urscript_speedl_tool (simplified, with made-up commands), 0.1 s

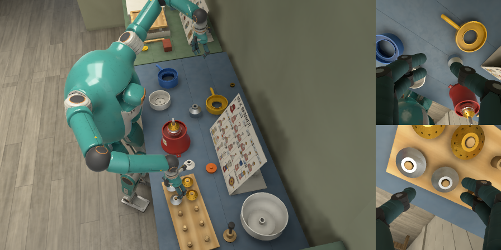R -118 1377 722, 0 100 0, 73 0 -68, 64, tips 0 -41 146, 12 40 147, -12 40 147. L 24 1147 1424, 0 100 1, 67 0 -74, 33, tips 0 26 145, 12 -25 146, -12 -24 146. Base. Camera 1470, -3 78 63, 100 4 0

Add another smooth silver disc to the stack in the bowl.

right: speedl(in_tool([-0.020, 0.012, 0.046, 0.00, 0.00, 0.00]), a=5)
right: rq_move(125)
right: set_thumb([0.000, 0.000, 0.000])
right: set_index([0.000, 0.000, 0.000])
right: set_middle([0.000, 0.000, 0.000])
left: speedl(in_tool([0.000, 0.000, 0.000, 0.00, 0.00, 0.00]), a=5)
left: rq_move(188)
left: set_thumb([0.000, 0.000, 0.000])
left: set_index([0.000, 0.000, 0.000])
left: set_middle([0.000, 0.000, 0.000])
set_base([0.000, 0.000, 0.00])
